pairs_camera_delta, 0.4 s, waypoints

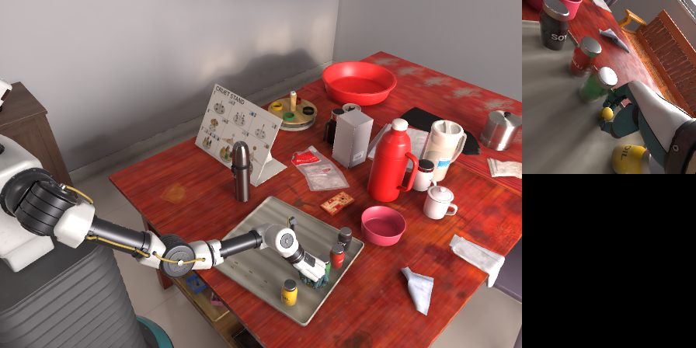R 161 344 1304, 0 77 64, 97 15 -18, 23, tips 15 27 124, 24 65 126, 6 65 125, -10 40 63, -21 39 57. Base. Camera 1124, 0 -77 -64

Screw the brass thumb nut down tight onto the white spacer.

position x=-4 y=-55 z=-37 rotation rx=+0.0 ry=-2.8 rz=-2.3 grip=-15 thumb thumb_x=+0 thumb_y=+9 thumb_z=-2 index index_x=-1 index_y=-4 index_z=-1 middle middle_x=+0 middle_y=-4 middle_z=-2 ring ring_x=+0 ring_y=+0 ring_z=-4 little little_x=+0 little_y=+0 little_z=-3 | base forward=+0 left=+0 turn_left=+0.0
